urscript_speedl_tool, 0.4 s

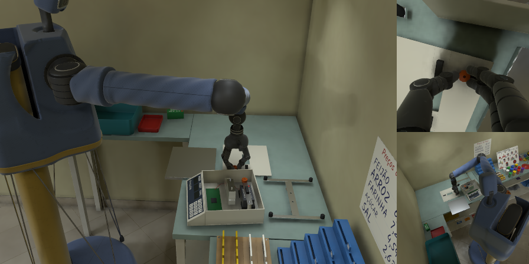R 167 1017 1476, 1 100 0, -99 1 -14, 14, tips 0 -19 177, 15 16 177, -15 18 178. Base. Camera 1048, 0 49 87, 100 1 0

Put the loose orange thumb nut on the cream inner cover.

speedl(in_tool([-0.001, 0.000, -0.001, 0.00, 0.00, 0.00]), a=5)
rq_move(223)
set_thumb([0.000, -0.026, 0.006])
set_index([0.000, 0.015, 0.003])
set_middle([0.000, 0.026, 0.007])
set_base([0.000, 0.000, 0.000])
